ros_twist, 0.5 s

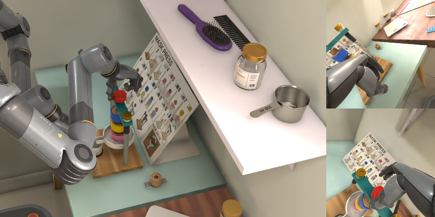R 492 -16 261, 1 0 -100, 94 34 1, 77, tips 18 1 124, 28 94 125, 6 94 125, -13 40 67. L 306 -59 82, -1 0 -100, -91 42 1, 34, tips 17 -21 124, 26 -72 125, 6 -72 125, -13 -40 66. Base. Camera 138 -1202 1350, 29 67 -68, 94 -32 8

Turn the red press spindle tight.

right_twist: {linear: {x: -0.001, y: -0.009, z: -0.001}, angular: {x: 0.00, y: 0.01, z: 0.00}}
right_gripper: {position: 0.079}
right_thumb: {thumb_x: 0.000, thumb_y: 0.000, thumb_z: 0.000}
right_index: {index_x: 0.000, index_y: 0.000, index_z: 0.000}
right_middle: {middle_x: 0.000, middle_y: 0.000, middle_z: 0.000}
right_ring: {ring_x: 0.000, ring_y: 0.000, ring_z: 0.000}
left_twist: {linear: {x: 0.000, y: 0.000, z: 0.000}, angular: {x: 0.00, y: 0.00, z: 0.00}}
left_gripper: {position: 0.034}
left_thumb: {thumb_x: 0.000, thumb_y: 0.000, thumb_z: 0.000}
left_index: {index_x: 0.000, index_y: 0.000, index_z: 0.000}
left_middle: {middle_x: 0.000, middle_y: 0.000, middle_z: 0.000}
left_ring: {ring_x: 0.000, ring_y: 0.000, ring_z: 0.000}
cmd_vel: {linear: {x: 0.000, y: 0.000}, angular: {z: -0.002}}
